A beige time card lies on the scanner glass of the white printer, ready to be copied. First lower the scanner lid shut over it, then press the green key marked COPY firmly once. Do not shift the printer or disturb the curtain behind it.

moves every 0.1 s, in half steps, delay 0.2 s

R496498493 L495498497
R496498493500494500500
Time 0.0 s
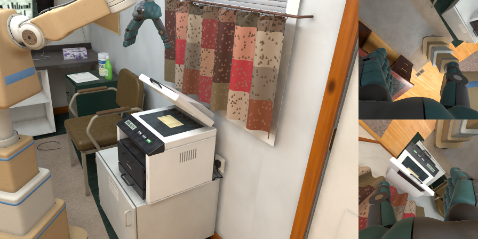C524 R468570626500600501403500524156t500404681i543593684m514593684r486593684l457593684e450516545 L246570657499600500597501474156t500597680i543407683m514407683r486407683l457407683e180505608

R497500493500484498500e508518500
R499504494500466498500
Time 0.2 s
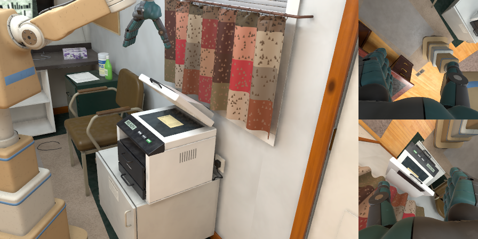C524 R468570626500600500403500524156t500404681i543593684m514593684r486593684l457593684e450515545 L246570657499600500597501474156t500597680i543407683m514407683r486407683l457407683e180504607

R503512497500446498500
R505516497501426496500e502502499
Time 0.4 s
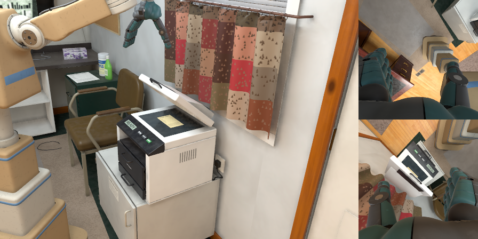C524 R468571626501600501401501515156t500404681i543593684m514593684r486593684l457593684e451517545 L246570657499600500597501474156t500597680i543407683m514407683r486407683l457407683e181503607

R504518499499414496500e491486502
R504518499499408494500e494484501
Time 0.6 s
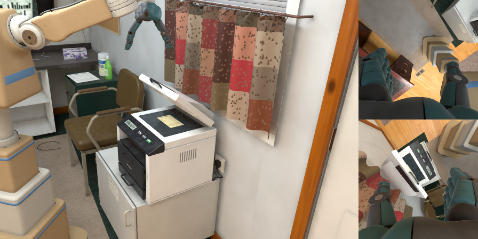C524 R469572627501600501400501491156t500404681i543593684m514593684r486593684l457593684e452519546 L246570657499600500597501474156t500597680i543407683m514407683r486407683l457407683e180504607

R504522501499402494500e493484503
R506524501499400494500
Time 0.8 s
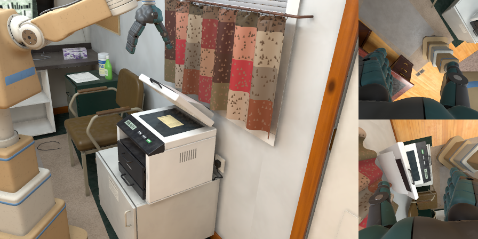C524 R471575627503600501409503458156t500404681i543593684m514593684r486593684l457593684e451518546 L246570657499600500597501474156t500597680i543407683m514407683r486407683l457407683e181504607

R508526502497402493500e522558501
R510526502497406493500e515540497
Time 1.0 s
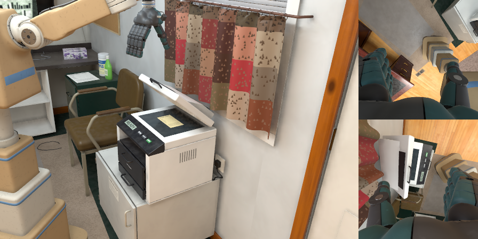C524 R471577628504600501425504434156t500404681i543593684m514593684r486593684l457593684e450517546 L246570657499600500597501474156t500597680i543407683m514407683r486407683l457407683e181504607

R510528502497412493500e500502500
R506526501496414491500
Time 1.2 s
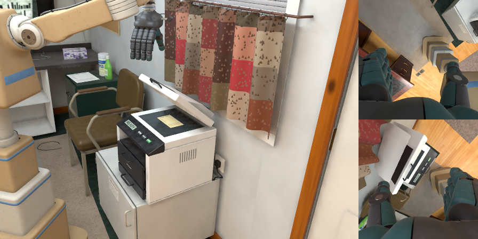C524 R473581629506600503464505407156t500404681i543593684m514593684r486593684l457593684e453522546 L246570657499600500597501474156t500597680i543407683m514407683r486407683l457407683e181503607

R506528501496410489500e500502500
R508536502494402488500e497494497
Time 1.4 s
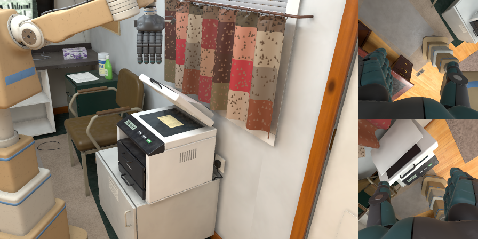C524 R474585630508600504497504400156t500404681i543593684m514593684r486593684l457593684e453522546 L246570657499600500597501474156t500597680i543407683m514407683r486407683l457407683e181504607

R510542502493400486500e505514497
R511546507493400484500
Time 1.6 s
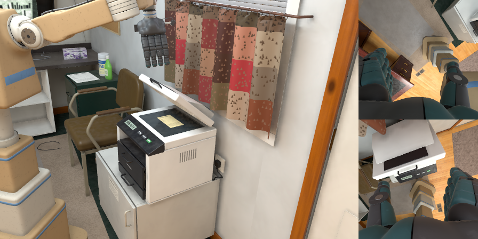C524 R476588630511599505533501406156t500404681i543593684m514593684r486593684l457593684e453523546 L246570657499600500597501474156t500597680i543407683m514407683r486407683l457407683e181504607

R512550509493400484500
R510554511494406482500
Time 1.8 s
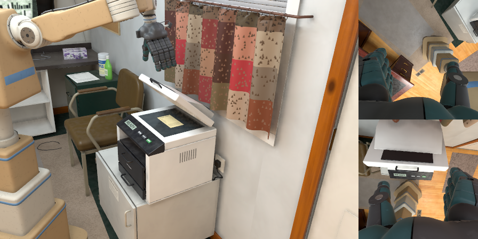C524 R477594632514599507567496426156t500404681i543593684m514593684r486593684l457593684e453524545 L246570657499600500597501474156t500597680i543407683m514407683r486407683l457407683e181504607

R507554514496420481500
R503552515500438482500
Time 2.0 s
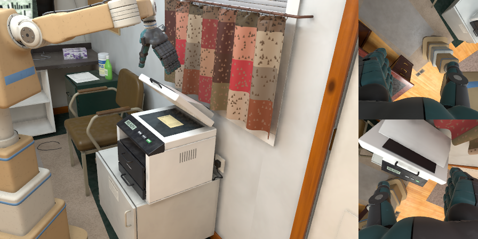C524 R479600634517598510589489456156t500404681i543593684m514593684r486593684l457593684e455529545 L246570657499600500597501474156t500597680i543407683m514407683r486407683l457407683e180504607

R499550514504460484500
R497546512507478487500
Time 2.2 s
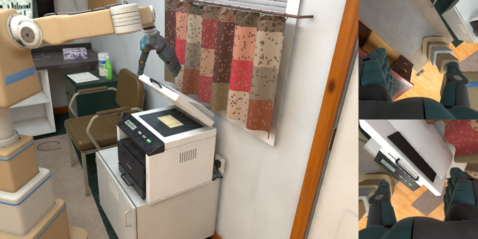C524 R480605635520597513596483478156t500404681i543593684m514593684r486593684l457593684e456534544 L246570657499600500597501474156t500597680i543407683m514407683r486407683l457407683e180504607

R497540512509488490500
R495532511508492494500
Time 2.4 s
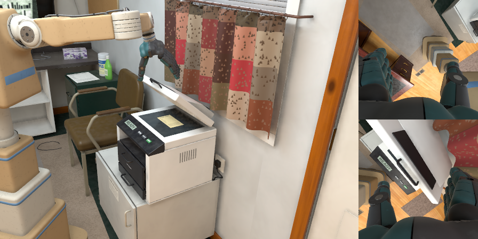C524 R480612638523595519597477496156t500404681i543593684m514593684r486593684l457593684e457540543 L246570657499600500597501474156t500597680i543407683m514407683r486407683l457407683e180504607

R494522507507494496500
R495512503
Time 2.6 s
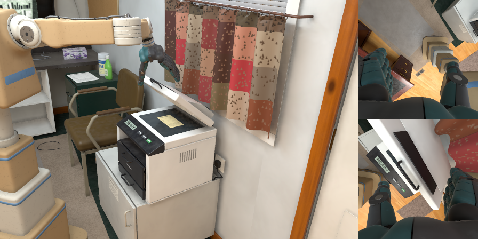C524 R480617639526594522596474500156t500404681i543593684m514593684r486593684l457593684e457545542 L246570657499600500597501474156t500597680i543407683m514407683r486407683l457407683e180504607

R496502499502500499500
R497496497502500499500
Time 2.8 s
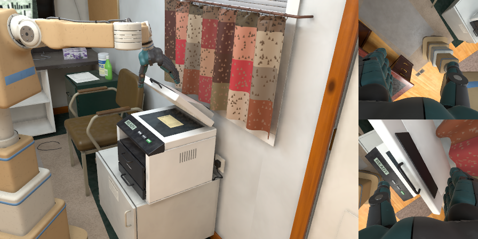C524 R480619640527593525596472501156t500404681i543593684m514593684r486593684l457593684e457548542 L246570657499600500597501474156t500597680i543407683m514407683r486407683l457407683e180504607

hold
hold
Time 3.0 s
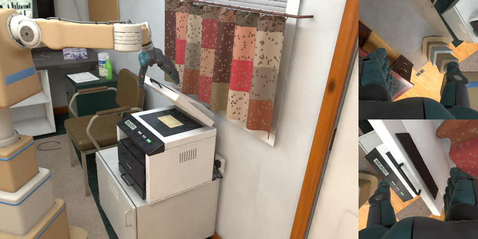C524 R480620641527593526596472501156t500404681i543593684m514593684r486593684l457593684e457550542 L246570657499600500597501474156t500597680i543407683m514407683r486407683l457407683e180504607

hold
hold
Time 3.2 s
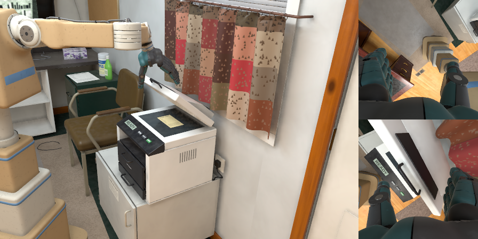C524 R480620641527593526596472501156t500404681i543593684m514593684r486593684l457593684e457548541 L246570657499600500597501474156t500597680i543407683m514407683r486407683l457407683e180504607

R497494495
R496492493
R496492493
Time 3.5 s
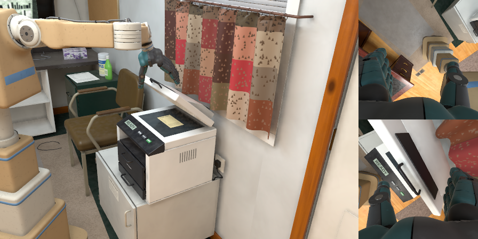C524 R480620641527593526596472501156t500404681i543593684m514593684r486593684l457593684e457548541 L246570657499600500597501474156t500597680i543407683m514407683r486407683l457407683e180504607

hold
hold
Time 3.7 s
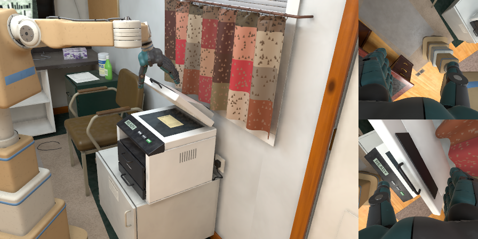C524 R479619640527593526596472501156t500404681i543593684m514593684r486593684l457593684e457547541 L246570657499600500597501474156t500597680i543407683m514407683r486407683l457407683e181504607

hold
R484516488
R471536483
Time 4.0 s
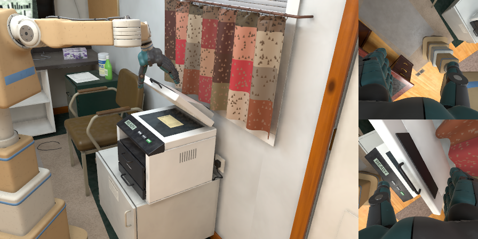C524 R479619640527593526596472501156t500404681i543593684m514593684r486593684l457593684e457546541 L246570657499600500597501474156t500597680i543407683m514407683r486407683l457407683e181504607

R466544478
R465544475
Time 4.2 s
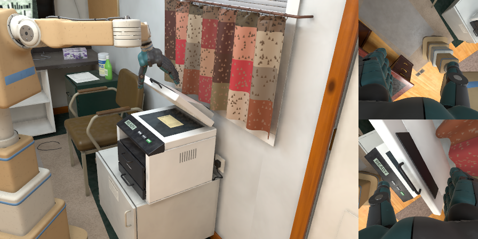C524 R478621640527593526596472501156t500404681i543593684m514593684r486593684l457593684e457547541 L246570657499600500597501474156t500597680i543407683m514407683r486407683l457407683e181503607

R461552474502500499500
R457562472503500497500
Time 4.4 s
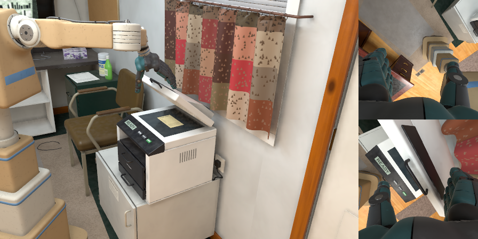C524 R475626638527593526596472501156t500404681i543593684m514593684r486593684l457593684e457550539 L246570657499600500597501474156t500597680i543407683m514407683r486407683l457407683e180504607

R457570472
R461574474502500499500
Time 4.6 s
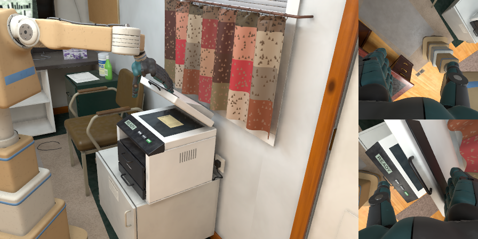C524 R471632635528592526596471501156t500404681i543594683m514594683r486594683l457594683e456554537 L246570657499600500597501474156t500597680i543407683m514407683r486407683l457407683e180504607

R464580477504500499500
R470580479504502499500
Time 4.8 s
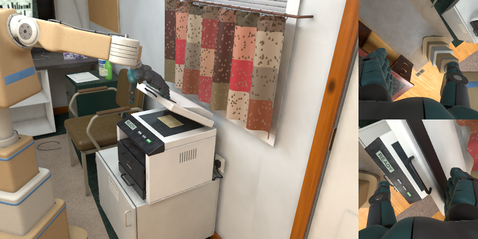C524 R467640633529592527595469501156t500404681i543594683m514594683r486594683l457594683e454564534 L246570657499600500597501474156t500597680i543407683m514407683r486407683l457407683e181503607

R475578484502502499500
R480572489502500499500l500499500
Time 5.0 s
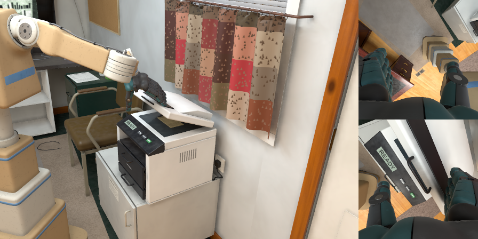C524 R463649630530591529595468501156t500404681i543594683m514594683r486594683l457594683e450577530 L246570657499600500597501474156t500597680i543407683m514407683r486407683l457407683e181503607

R486560491502500499500
R491546494
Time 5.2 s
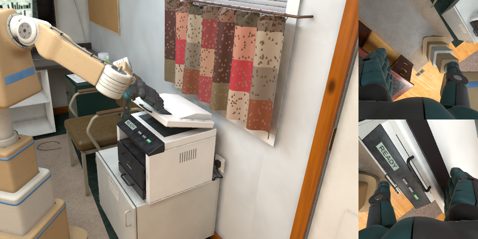C524 R461656629531590529595468500156t500404681i543594683m514594683r486594683l457594683e444590527 L246570657499600500597501474156t500597680i543407683m514407683r486407683l457407683e181503607

R493534494l500499501
R495526497502502499500
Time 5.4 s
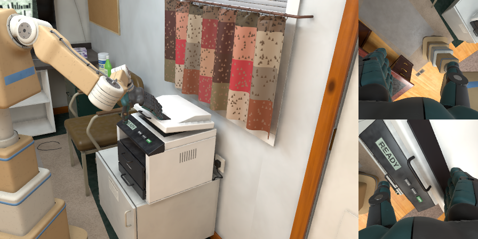C524 R459665628532590530594467500156t500404681i543594683m514594683r486594683l457594683e438599525 L246570657499600500597501474156t500597680i543407683m514407683r486407683l457407683e181503607

R497518497l500498501
R499512498
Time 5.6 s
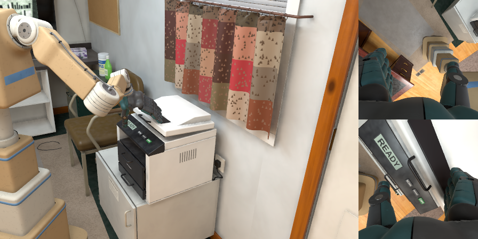C524 R459669628532590530594466500156t500404681i543594683m514594683r486594683l457594683e434604525 L246570657499600500597501474156t500597680i543407683m514407683r486407683l457407683e181503607

R500508498
R499508498
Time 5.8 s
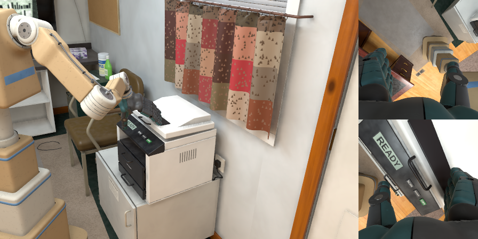C524 R458671628533589531594466499156t500404681i543594683m514594683r486594683l457594683e431607525 L246570657499600500597501474156t500597680i543407683m514407683r486407683l457407683e181503607

R499506498
R499506498
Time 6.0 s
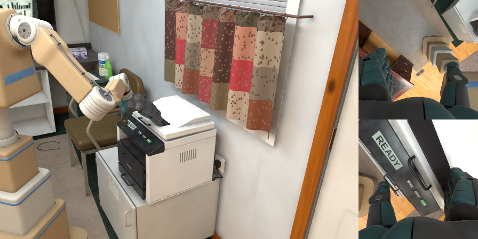C524 R458673627533589531594465499156t500404681i543594683m514594683r486594683l457594683e430608525 L246570657499600500597501474156t500597680i543407683m514407683r486407683l457407683e181503607

R499506498
R499508498
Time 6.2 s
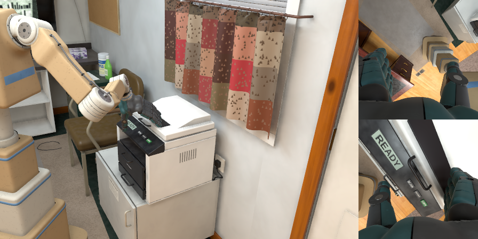C524 R458674627533589531594465499156t500404681i543594683m514594683r486594683l457594683e430608525 L246570657499600500597501474156t500597680i543407683m514407683r486407683l457407683e181503607

hold
Rl500497501
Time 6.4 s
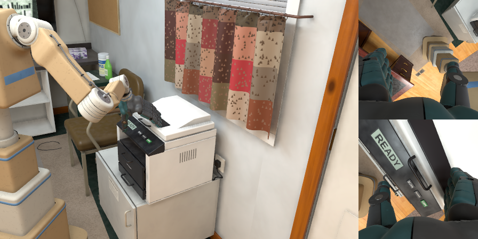C524 R458674627534589531594465499156t500404681i543594683m514594683r486594683l457594683e429609525 L246570657499600500597501474156t500597680i543407683m514407683r486407683l457407683e181503607

hold
L499498496
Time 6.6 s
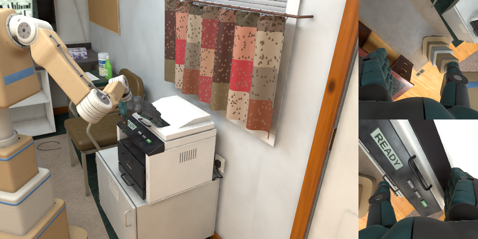C524 R458675627535589531593464499156t500404681i543594683m514594683r486594683l457594683e428610525 L245570657499600500597501474156t500597680i543407683m514407683r486407683l457407683e181503607

Rl500496502
hold
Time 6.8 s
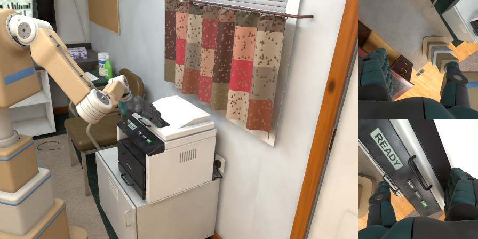C524 R458675627535589531593464499156t500404681i543594683m514594683r486594683l457594683e428610525 L246570657499600500597501474156t500597680i543407683m514407683r486407683l457407683e181503607

R501500496
R509486488499504504500l500495502
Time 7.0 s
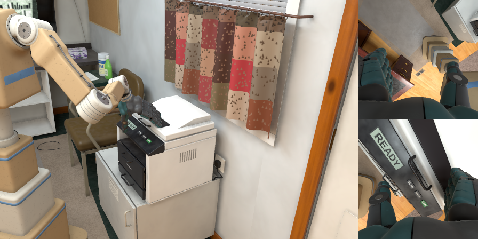C524 R458675627535589531593464499156t500404681i543594683m514594683r486594683l457594683e428611525 L245570657499600500597501474156t500597680i543407683m514407683r486407683l457407683e180504607

R520470474497510503500
R537462457496516501500l500497501
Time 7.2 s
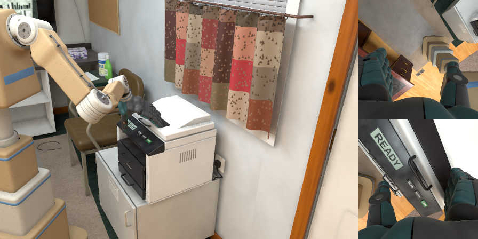C524 R458675627535589531593464499156t500404681i543594683m514594683r486594683l457594683e428610525 L245570657499600500597501474156t500597680i543407683m514407683r486407683l457407683e180504607

R553464441492518498500l500499500
R562474430491520496500l500501500
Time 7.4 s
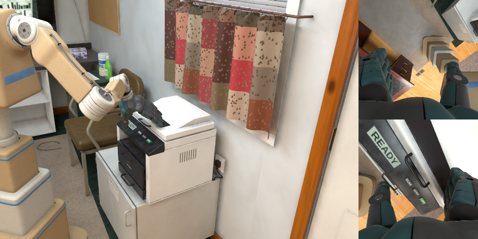C524 R461672625535589528593465496156t500404681i543593684m514593684r486593684l457593684e432606524 L246570657499600500597501474156t500597680i543407683m514407683r486407683l457407683e180504607

R562482428491520496500
R564490429491520496500
